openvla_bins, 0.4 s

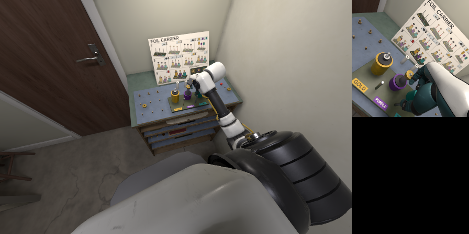R 105 -159 720, 0 51 86, -42 -78 47, 24, tips 15 18 125, 14 72 124, 6 44 74, -10 40 66, -21 39 60. Base. Camera 672, 0 -52 -86

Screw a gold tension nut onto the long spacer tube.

109 126 129 128 128 128 67 128 128 128 128 129 128 128 128 128 128 128 128 128 128 128 128 128 128
